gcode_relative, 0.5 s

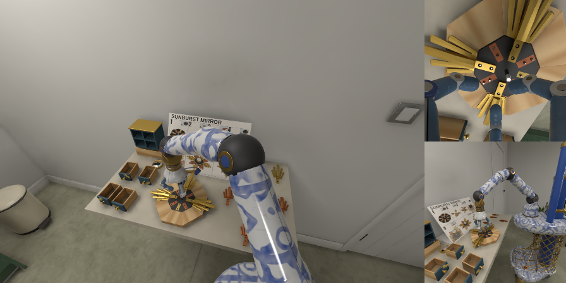R 486 326 67, 0 1 -100, -91 42 1, 42, tips 0 -33 134, 24 14 132, -23 14 132. Base. Camera 26 155 716, 78 4 -63, 5 -100 0

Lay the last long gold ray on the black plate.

G91 G1 X20.9 Y-145.7 Z0.1 A-0.3 B0.3 C-22.1 S45.6
M100 (thumb) 0.0 2.5 -1.2
M100 (middle) -1.5 -0.4 0.0
